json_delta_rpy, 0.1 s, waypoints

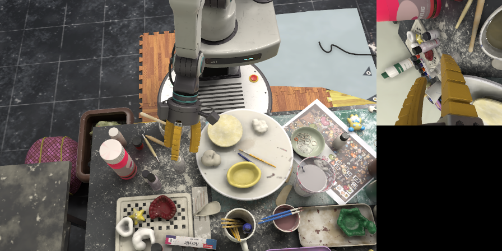R 495 -134 103, 65 -20 -73, -70 22 -68, 58. Camera 811 -61 955, -42 -5 -91, 6 100 -8

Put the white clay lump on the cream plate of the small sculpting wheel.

{"arm": {"position": {"x": -49.7, "y": 68.5, "z": 19.9}, "rotation": {"roll": 1.6, "pitch": 5.9, "yaw": 7.9}, "grip": 0.65}}
